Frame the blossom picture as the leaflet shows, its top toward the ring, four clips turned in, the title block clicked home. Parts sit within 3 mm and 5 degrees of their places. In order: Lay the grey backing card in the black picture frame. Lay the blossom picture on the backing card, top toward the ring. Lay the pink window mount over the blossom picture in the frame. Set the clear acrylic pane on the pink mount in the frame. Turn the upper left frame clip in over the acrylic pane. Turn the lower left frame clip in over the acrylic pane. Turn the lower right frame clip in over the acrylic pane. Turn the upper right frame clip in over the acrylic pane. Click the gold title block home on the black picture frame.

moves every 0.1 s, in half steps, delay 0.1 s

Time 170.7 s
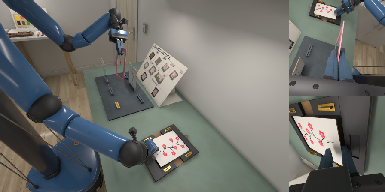C541 R519646325540580544430558459024e422583328 L474575428520566427415476454005e394572449

R479456488505496494500 L545454472468494519500
R473428488509492487520 L540458473470492521500
R466410493512488481500 L538462473472492522500
R462402499514486477500 L538464473472494520500
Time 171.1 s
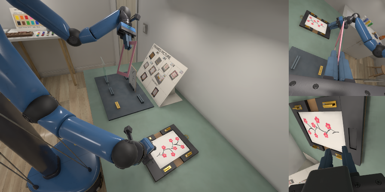C541 R515637323542577547433562458024e417584328 L485564421515550415422452459005e404564451

R461404505518482473500 L538464473470494519500
R463412511519480472500 L540464475470492521500
R467420515519480472500 L542464476470492521500
R468426517521480472500 L544464476472492522500
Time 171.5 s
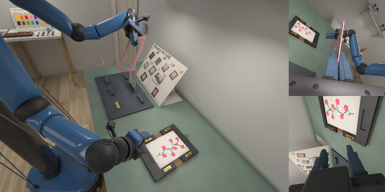C541 R506617323549563561452577459044e410586329 L493556415513532406434432468005e411557451

R470432519521480472500 L544462474472494522500
R472434520521482472500 L544460474472494520500
R472436520521482472500 L540464477474494518500
R472438520521482472500 L532470483481494512500
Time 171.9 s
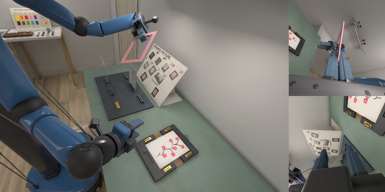C541 R500602327550542575475591466044e406587330 L503548410513513402447417482005e418549450

R474438518521482472500 L517482489489496507500
R476440518519484472500
R478442520519484472500 L500500500
R478442522519484470500
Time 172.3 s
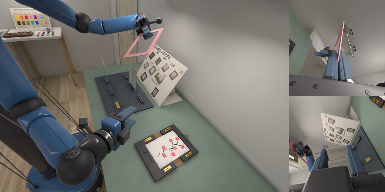C541 R494589331547520586498598478044e405587330 L508544407515504401453412489005e420545449

R482442525519486470500
R483442531519486470500
R486442541519486470500
R488440551517486469500
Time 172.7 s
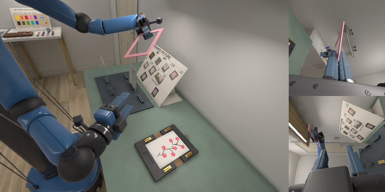C541 R490576337539498592523597492044e404587331 L508544407515504401453412489005e421545449

R490438567517486471500
R495440582514486475500
R502448593512490483500
R508458593507494489500
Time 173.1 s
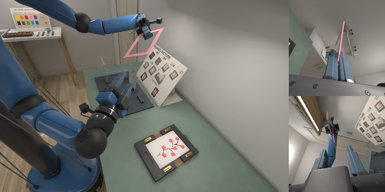C541 R488563351526480594543590507044e403587334 L508544407515505401453412489005e421545449

R511472581
R513482563
R509492535
R503498510
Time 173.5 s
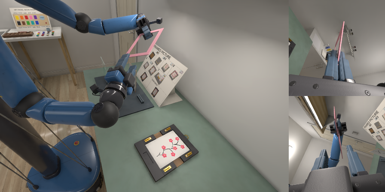C541 R490556369522476594547587511044e402588336 L508544407515504401453412489005e421545449

hold
hold
B500499501
B499495502
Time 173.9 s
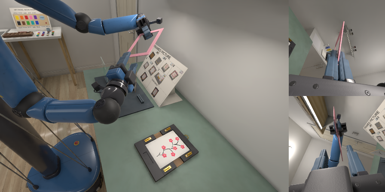C541 R491555371523476594547587511044e402588336 L508544407515505401453412489005e421545449

B498488504
B497482506
R503500492502500500500 B496477509
B495472511
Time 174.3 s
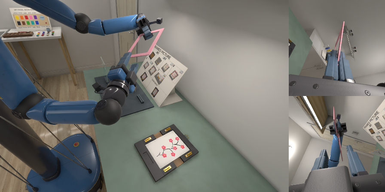C541 R492555369521476595547588511044e404588333 L509544406517504401453412488005e421545446

B495466512
R500500498 B494462514
B494458516
B493455517
